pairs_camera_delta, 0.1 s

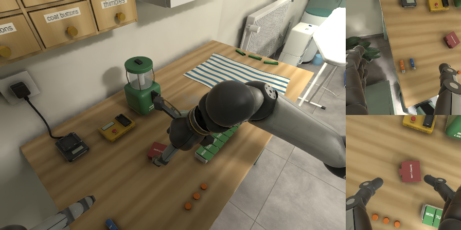R -22 74 487, -50 40 77, 36 -72 60, 73, tips 0 -46 144, 23 102 129, 0 44 145, -23 102 129. L -207 183 293, -13 21 97, 85 -48 22, 126, tips 0 76 145, 23 -74 147, 0 -74 147, -23 -74 147. Camera 511, 0 -71 -70

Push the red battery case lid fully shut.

R: position x=+15 y=-15 z=-20 rotation rx=+0.1 ry=-0.3 rz=+0.3 grip=+19 thumb thumb_x=+0 thumb_y=-11 thumb_z=+2 index index_x=+0 index_y=+0 index_z=+0 middle middle_x=+0 middle_y=+11 middle_z=+2 ring ring_x=+0 ring_y=+0 ring_z=+0 | L: position x=+0 y=+0 z=+0 rotation rx=+0.0 ry=+0.0 rz=+0.0
